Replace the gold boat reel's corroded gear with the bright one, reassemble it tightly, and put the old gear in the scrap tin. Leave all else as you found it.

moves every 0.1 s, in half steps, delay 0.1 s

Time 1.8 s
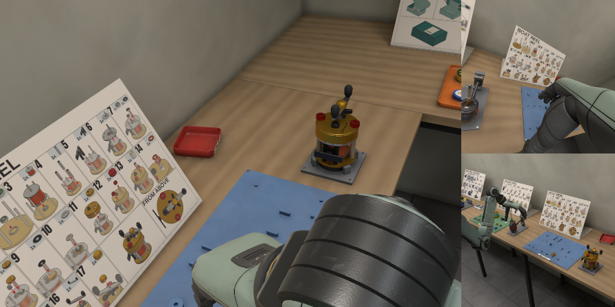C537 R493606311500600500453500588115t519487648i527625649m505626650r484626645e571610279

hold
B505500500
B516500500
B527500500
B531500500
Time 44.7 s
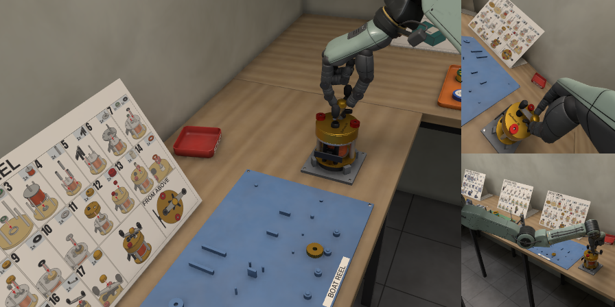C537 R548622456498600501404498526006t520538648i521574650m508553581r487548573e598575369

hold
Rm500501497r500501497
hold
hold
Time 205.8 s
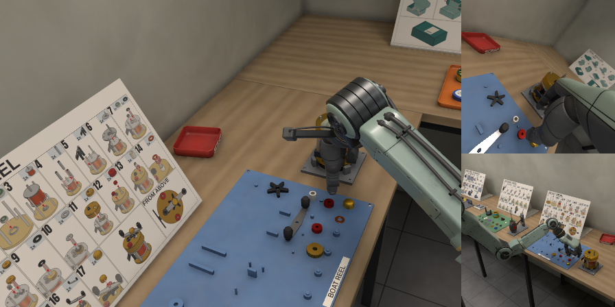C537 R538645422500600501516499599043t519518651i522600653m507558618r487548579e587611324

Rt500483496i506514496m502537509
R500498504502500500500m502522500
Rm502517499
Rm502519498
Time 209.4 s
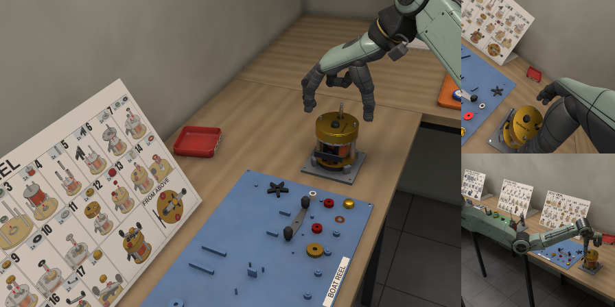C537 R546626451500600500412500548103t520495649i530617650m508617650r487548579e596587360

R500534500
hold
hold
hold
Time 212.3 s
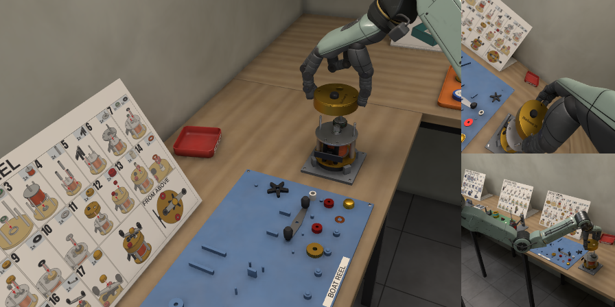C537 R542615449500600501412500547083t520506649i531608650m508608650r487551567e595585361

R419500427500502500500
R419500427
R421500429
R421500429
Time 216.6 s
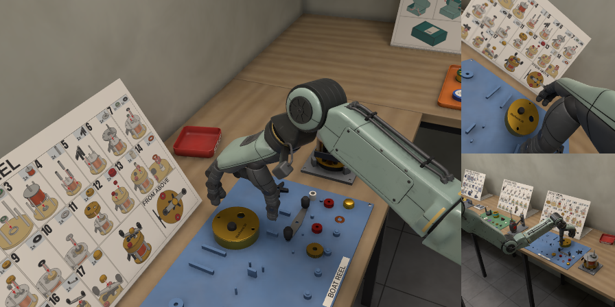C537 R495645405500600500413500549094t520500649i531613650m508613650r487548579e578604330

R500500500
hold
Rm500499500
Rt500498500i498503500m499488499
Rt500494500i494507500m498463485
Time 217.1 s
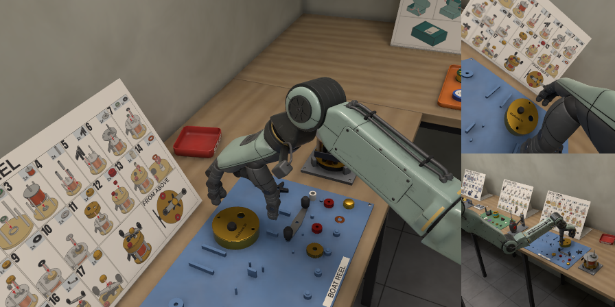C537 R495645405500600500413500549094t520500649i531613650m508612650r487548580e577604330

Rt500490499i492510499m499445458
Rt500490499i492508499m501456450
Ri495504499m501480463
Rm501495484
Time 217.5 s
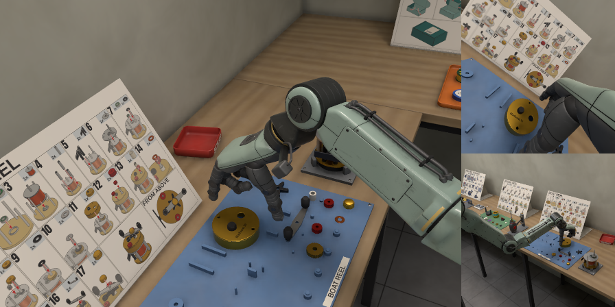C537 R495645405500600500413500549082t520488648i522625649m507554603r487548580e577604330

Ri499500500m500498492
Rm500500494
hold
R504492504t500502501i500492502
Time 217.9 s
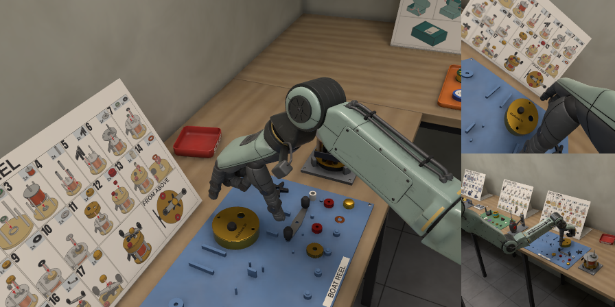C537 R495645405500600500413500549083t520487647i520625648m508552590r487548580e577604330

R516472516t500506501i500489501
R529450529500500502500t500509501i500490501
R542434541t500511501i500492500
R551430548500500502500t500509500i500492500
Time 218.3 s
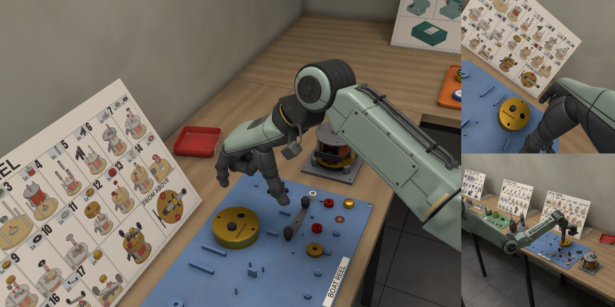C537 R499637410499600501413499549070t520493649i520613650m507553589r487548580e578603332

R559434554t500506499i500490500
R564442561502498500500t499504498i499490495
R568456564502498500500t500507500i500490490
R571468568500500502500t500508499i501490485
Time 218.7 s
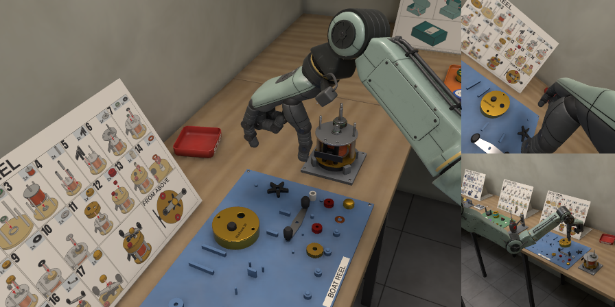C537 R513623423498600502412497548053t519503649i520600647m507553589r487548580e582599341

R573480570t500509495i502491485
R575490570t501511488i502491491
R577496573502500502500t502511482i502491496
R577498573t502510485
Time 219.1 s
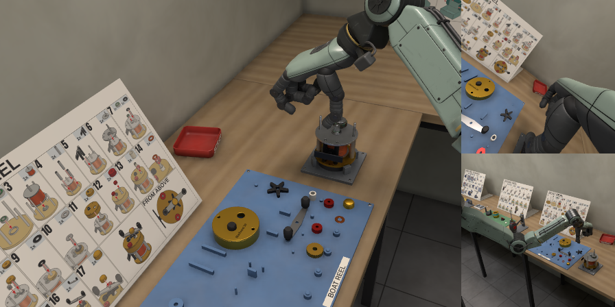C537 R529620438497600501412497548034t521517640i522587631m507553589r487548580e588593351

R577500573t501509492i501495500
R569508566502500502500t500509497i500496500
R555526552t500508499
R537540534t500506500i500498500
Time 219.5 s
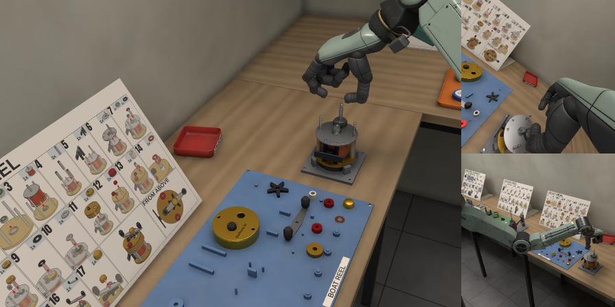C537 R545621454495600502412495548018t522529629i523580631m507553589r487548580e596586361

R516542516t500502500
R502532502t500501500
R498516498t500498500i500498500
Rt501501499i501496499m500500499r500500498
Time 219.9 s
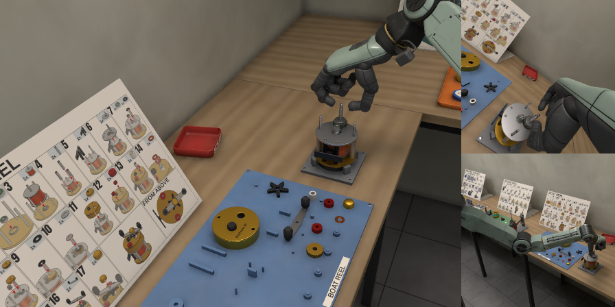C537 R548629457495600502412495548014t522533629i523579631m507553589r487548580e599584363

Rt501501500i500499500m501500500r499500500
Rt500502500i500501500m500500501r500500501
Rm500500501r500500501
hold
hold
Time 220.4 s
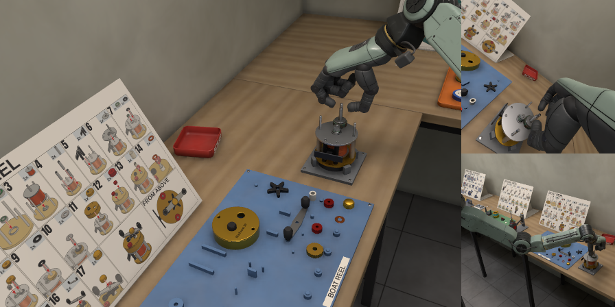C537 R548629457495600503412495548012t522534629i523578631m508553590r487548580e599584362

R500516500
R500532500
R500534500
R500526500
R500514500
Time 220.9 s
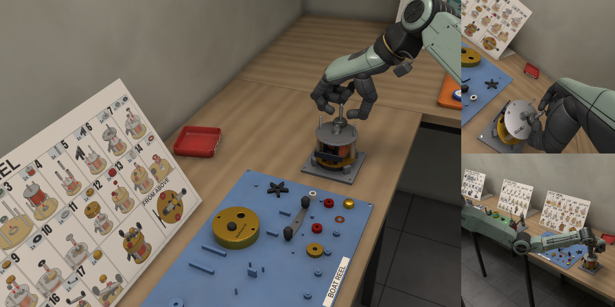C537 R548634457495600502412495548012t522534629i523578631m508553590r487548580e599585362

hold
hold
Rt500502500i500498500
Rt500505500i500495500
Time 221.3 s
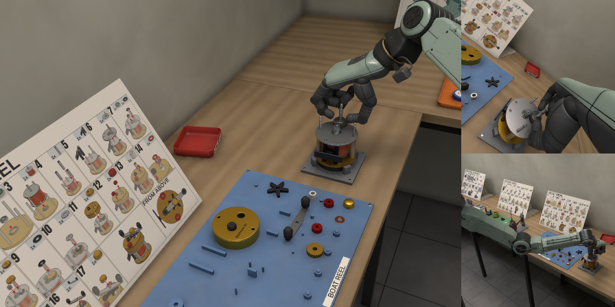C537 R548636457495600503412495548012t522534629i523578631m508553590r487548580e599585362

hold
Ri500495500
Rt500497500i500499500
Rt500500499i500497499m500500499r500500499
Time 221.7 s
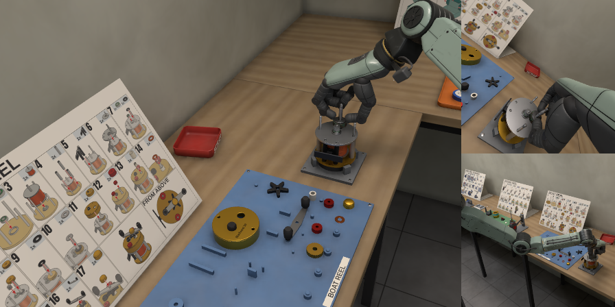C537 R548636457495600503412495548007t522537629i524574631m508553590r487548580e599585362

Rt501502498i501497498m500500496r500500496
Ri501496498
Rt501504499m500500496r500500496
Rm500500496r500500497
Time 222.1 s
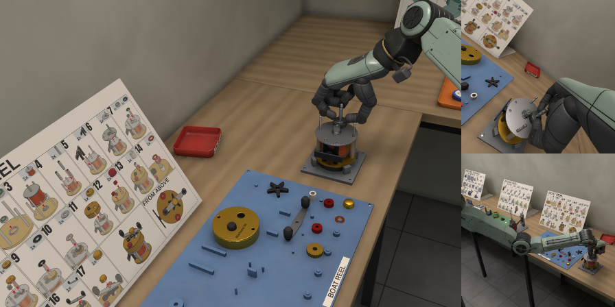C537 R548636457495600503412495548008t522536628i524574631m508553586r487548576e599585362

Rm500500496r500500497
R500496498m500500496r500500497
R500474500m500500496r500501497
R500450500
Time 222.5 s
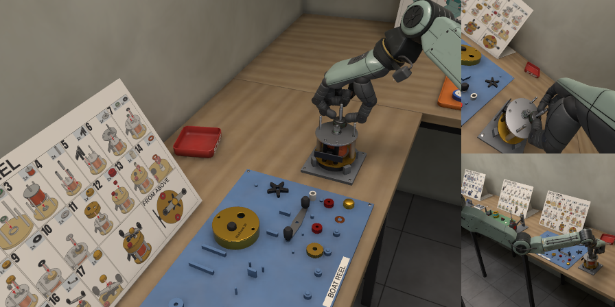C537 R548635457495600502412495548007t522537629i524574631m508553581r487549572e599585362

R500436500
R496438496m500501499r500501498
R474462481
R447488464498500498500
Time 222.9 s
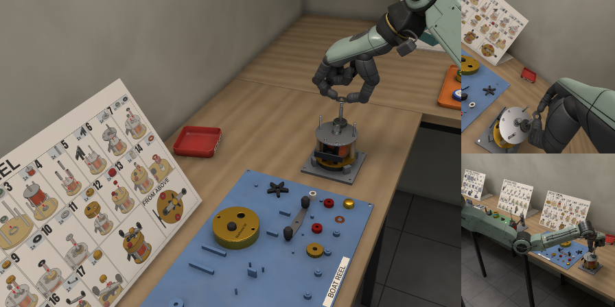C537 R547622456495600503412494548008t522536629i524574631m508553578r487550570e598584362

R425500448
R414498443
R412500438498500498500
R414502439
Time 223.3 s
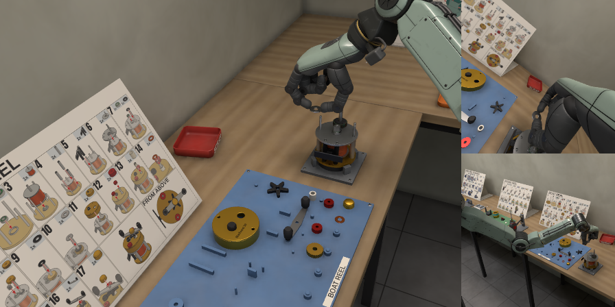C537 R531622444496600502412496548008t522536629i524574631m508554578r487550569e591589356

R414504439498500498500
R414508441498500498500
R418526443498500498500
R427550448
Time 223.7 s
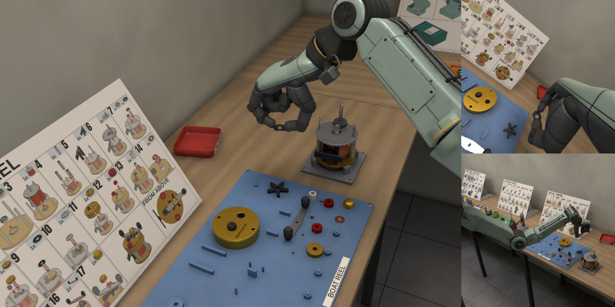C537 R511623431499600501412498548008t522536629i524574631m508554578r487550569e582592349

R442572460
R457586471500500500500
R468596477
R474594481500500500500
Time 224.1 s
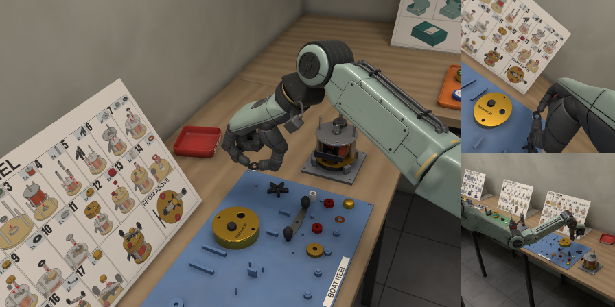C537 R499640422500600500412500548008t522536629i524574631m508554578r487550569e577595342

R483582488
R490564495
R498548500
R502536500
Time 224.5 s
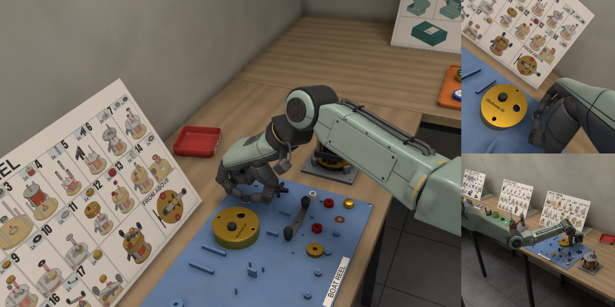C537 R496657420500600500412500548008t522536629i524574631m508554578r487550569e575596340

R502520500
hold
hold
Rt500503498i500497499
Rt500501500i500499500
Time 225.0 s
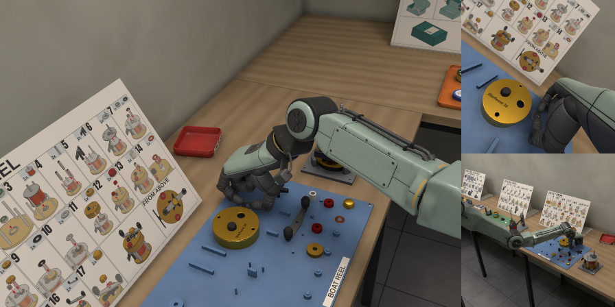C537 R496661420500600500412500548008t522536629i524573630m508554578r487550569e575596340

Rt500499500i500501500
hold
Rt500499500i500502500
Rt500498500i500502500
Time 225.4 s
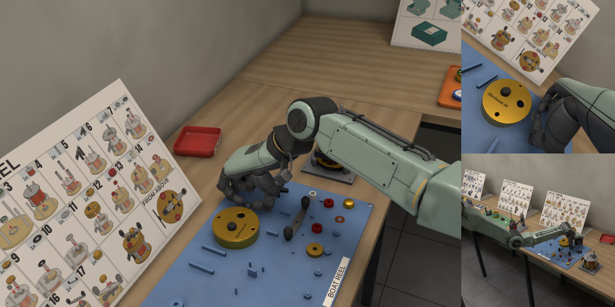C537 R496661420500600500412500548009t522536629i524574630m508554578r487550569e575596340

Rt500496500i499504500
Rt500496500i499505500
Rt500498500i499505500
hold
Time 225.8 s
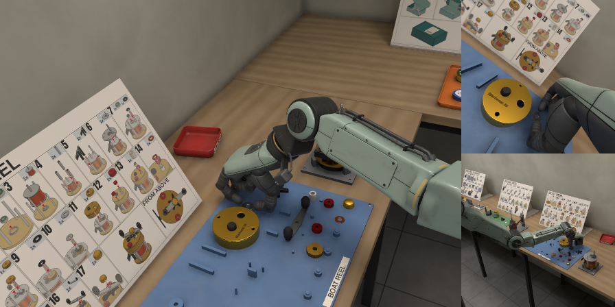C537 R496661420500600500412500548015t522532629i523578630m508554578r487550569e575596340

R500496500
R504476502
R509452507m500499504r500499504
R522430516m500500507r500499506
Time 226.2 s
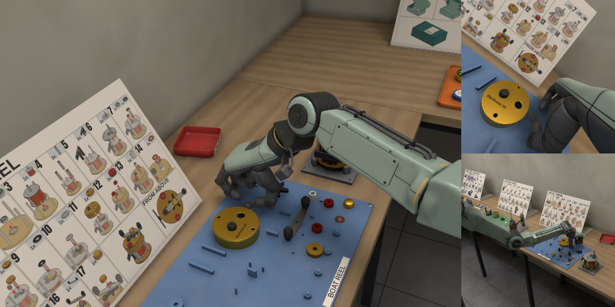C537 R496657420500600500412500548016t522532629i523581630m508554578r487550569e576597340

R536416524m500499508r500499507
R543412531500500502500t500501500m500500506r500499506
R549414535m500500504
R556424538500500500500m500500503r500500503
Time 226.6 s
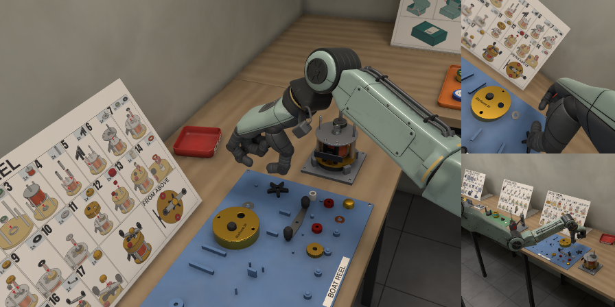C537 R505639426498600501412498548015t522532629i523581630m508553587r487549578e579596342

R564434545500500500500
R573448552500498502500r500500501
R578464557
R582480559500500502500
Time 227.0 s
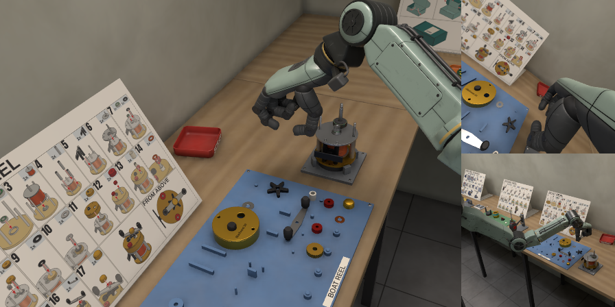C537 R520625436497600502412497548015t522533629i523581630m508552589r487549580e584593349

R584490559
R584496559502500500500
R582500557502500502500
R573510550
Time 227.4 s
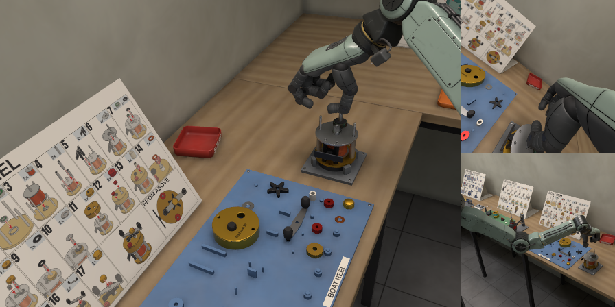C537 R536623448496600502412496547015t522533629i523581630m508552589r487549580e593588357

R558524540
R532538521502500500500
R510548505
R500546500
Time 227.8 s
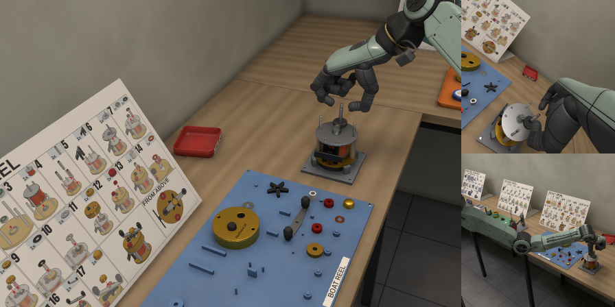C537 R549630457495600502412495547015t522533629i523581630m508552589r487548580e599584362

R498536500
R498522500
hold
hold
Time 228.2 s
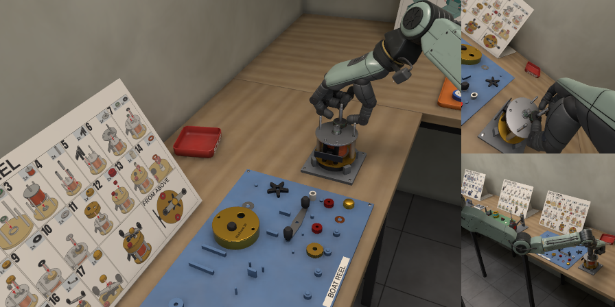C537 R548637457495600503412495547015t522533629i523581630m508552589r487548580e599585362

R500498498
hold
Rt500501500i500499501
Rt500505500i501495501
Rt500508500i501492500
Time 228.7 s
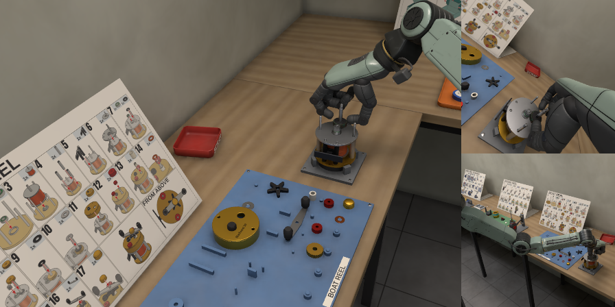C537 R548636457495600503412494547014t522533629i523581630m508552589r487548580e599585361

Rt500509500i501494500
Rt500504500i501494500
Rt500496499i500498499
Rt500498497i500496497m500500497r500500497
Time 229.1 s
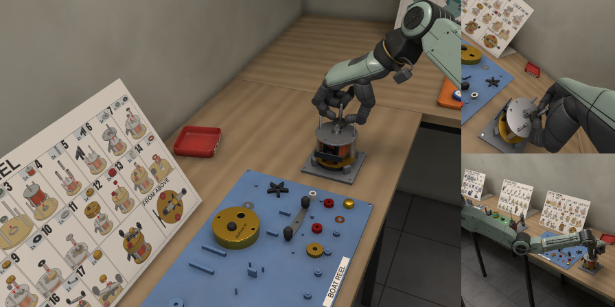C537 R549636457495600503412494547006t522538630i524575632m508552589r487548580e599585361

Rt500500497m500500496r500500496
Rt501503499i501496499
Rm500500496r500500497
Rt500503499m500500496r500500497
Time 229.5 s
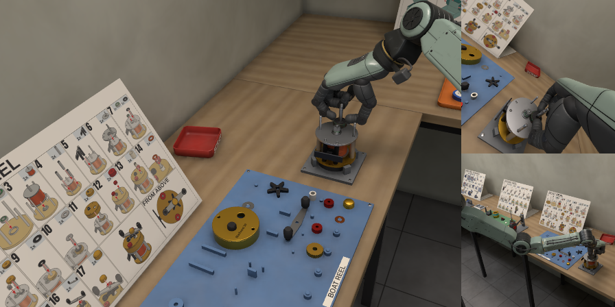C537 R548637457495600503412495547008t522536628i524573630m508553586r487549576e599585361

Rm500500496r500500497
Ri500496498m500500496r500501497
R500496500m500500496r500501497
R500474500
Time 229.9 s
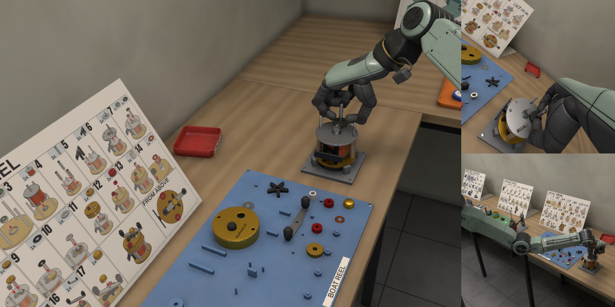C537 R548636457495600503412495547007t523536629i524573631m508553582r487549573e599585361

R500450500m500501498r500501498
R500436500
R498436498
R493448493
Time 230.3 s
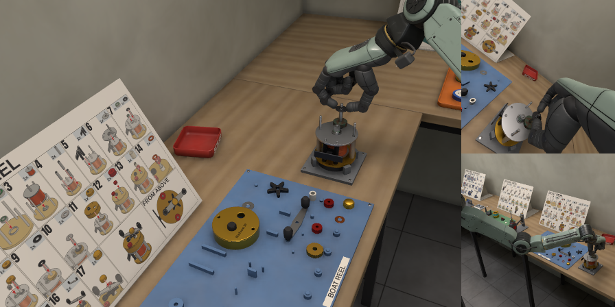C537 R548627457495600503412494547008t522536629i524573631m508553578r487550570e599585362

R479464486
R451480467498500498500
R423494446
R410502436498500498500
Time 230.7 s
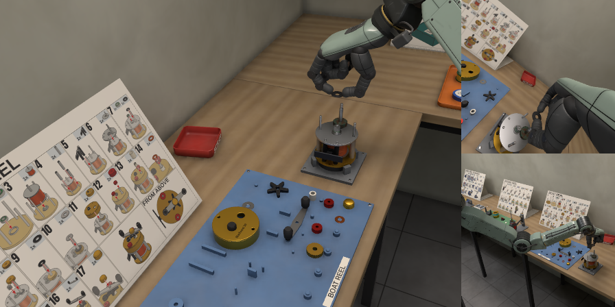C537 R543618453496600503412495548008t522536629i524573631m508554577r487550570e596585361

R410502436498500498500
R412504436498500498500
R414512439496500498500
R422534443
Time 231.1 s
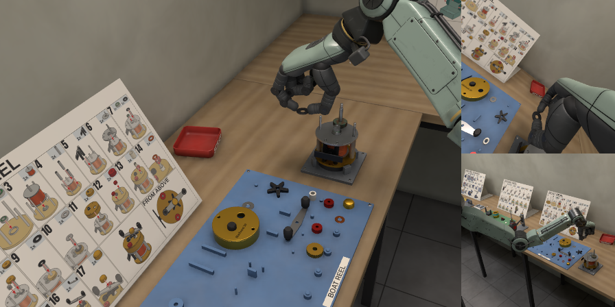C537 R523619438497600502412497548008t522536629i524573631m508554577r487550570e586591353

R431556450498500498500
R448580462
R463594474
R474602479500500500500
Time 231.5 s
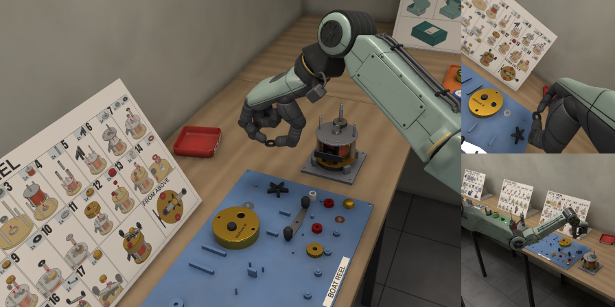C537 R508631427500600500412500548008t522536629i524573631m508554577r487550570e580594345

R480598484
R487584491502502500500
R494568495
R498552498
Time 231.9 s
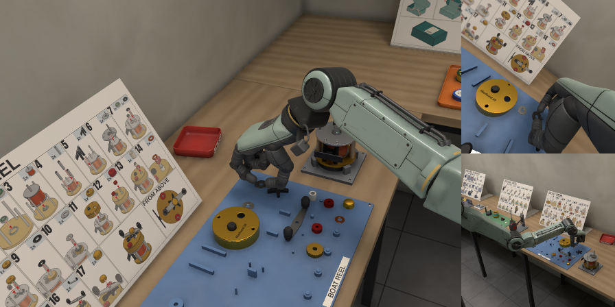C537 R503652424500600500413501549008t522536629i524573631m508554577r487550570e578597341

R500538500
R502518500
R502504500
hold
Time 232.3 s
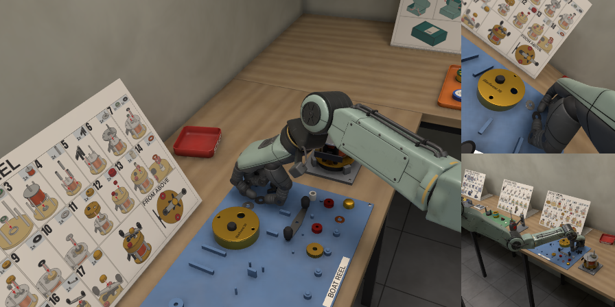C537 R503660423500600500413500549008t522536629i524573631m508554577r487550570e578597341

hold
hold
hold
R500502502
hold
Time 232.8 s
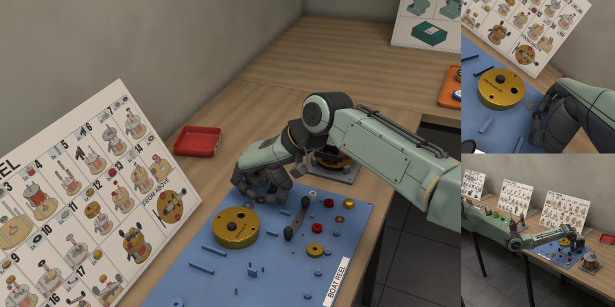C537 R503660423500600500413500549008t522536629i524573631m508554577r487550570e579598341

hold
hold
Rt500501500i501498499
Rt500500499i500499500
Rt500499500i500501500
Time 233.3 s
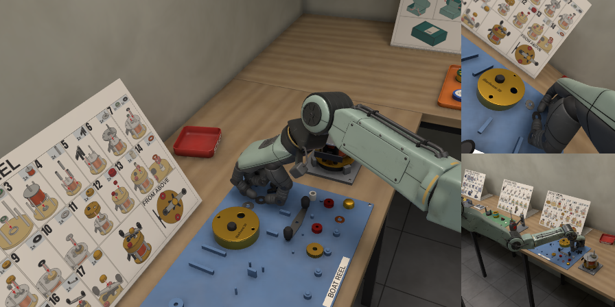C537 R503661424500600500413500549008t522536629i524573631m508554577r487550570e579597341

hold
Rt500499500i500502500
Rt500498500i499503500
Rt500495500i499507500m500500501r500500501
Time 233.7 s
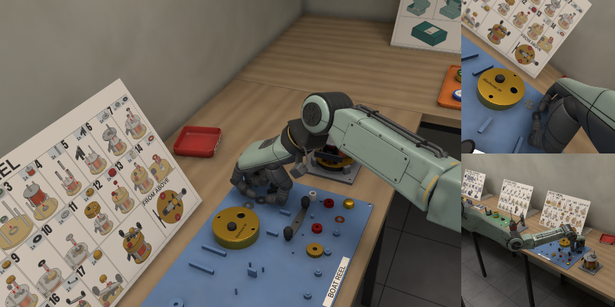C537 R503661424500600500413500549010t522535629i524574630m508554577r487550570e579597341

Rt500495500i499510500m500499506r500499505
Rt500497500i499510500m500499508r500499506
Ri499507501m500499508r500499506
R502488500t500501500m500500506r500499505
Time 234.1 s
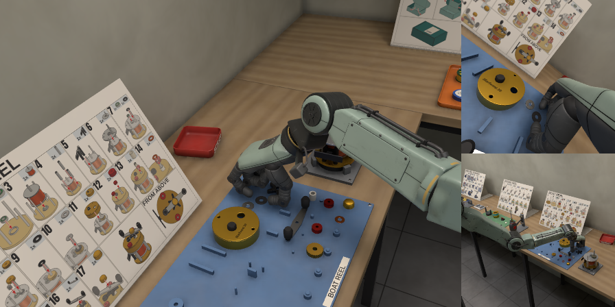C537 R503661424500600500413500549019t522530629i523583630m508553583r487549574e579597341

R504468502
R511444509i500498500m500500502
R524424517i500496500r500500501
R534414524
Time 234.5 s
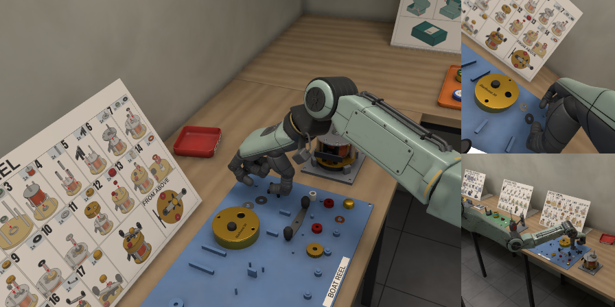C537 R504654424500600501413500549019t522531629i522586631m508552589r487548579e579598341

R539414530498498500500
R545420535
R554428540
R564438545
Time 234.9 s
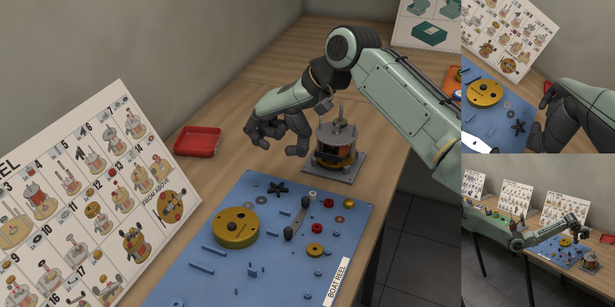C537 R514633432500600501412499548017t522531629i523583631m508552589r487548579e582595346

R571454550
R575468554
R576484556
R580492559
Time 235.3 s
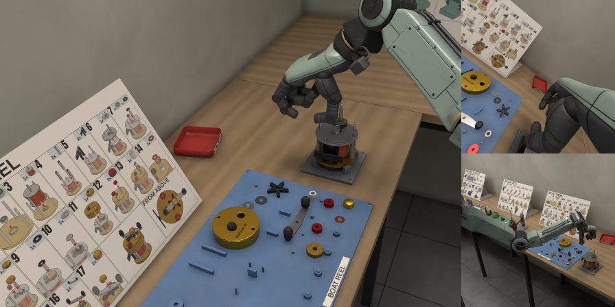C537 R530624443500600500412500548017t522531629i523583631m508552589r487548579e588590354

R580498557500498500500
R569508550
R551524536
R528538521
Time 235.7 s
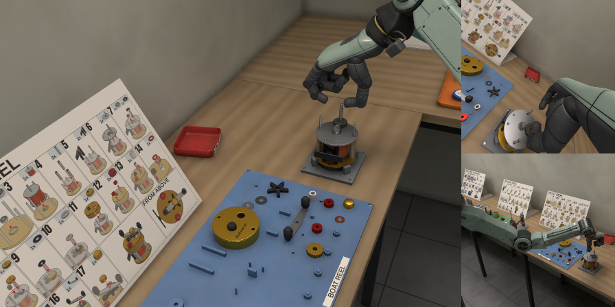C537 R546625455500600500412500547017t522531629i523583631m508552589r487548579e596583363

R511548509
R500546500
R500540498
R500526500
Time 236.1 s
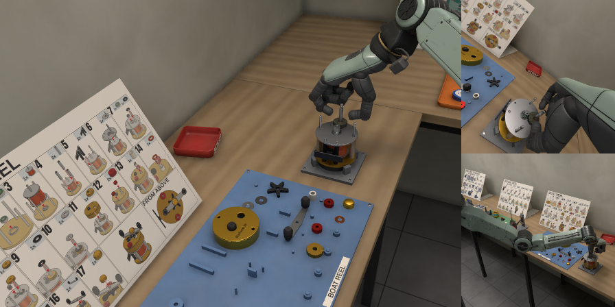C537 R548635457500600500412500547017t522531629i523583631m508552589r487548579e598582364

R500510500
hold
hold
hold
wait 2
